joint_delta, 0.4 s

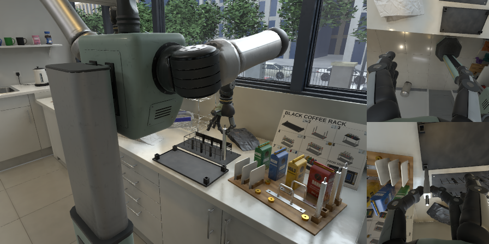R joints 101 8 -114 87 -66 11 78, 541 -5 230, 3 2 -100, -2 100 2, 9, tips 0 -16 144, 23 80 145, 0 10 146, -23 80 145. L joints 21 141 -7 120 -79 50 -158, 308 469 550, 0 0 -100, 0 -100 0, 126, tips 0 76 145, 23 -74 147, 0 -74 147, -23 -74 147. Torso joints 870. Base. Camera -341 -598 661, 67 66 -34, 70 -71 -2

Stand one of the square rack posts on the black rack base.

R471497488488518475493491t500511496i500500500m500482492r500500500 L501500499500500500499500 B500500500
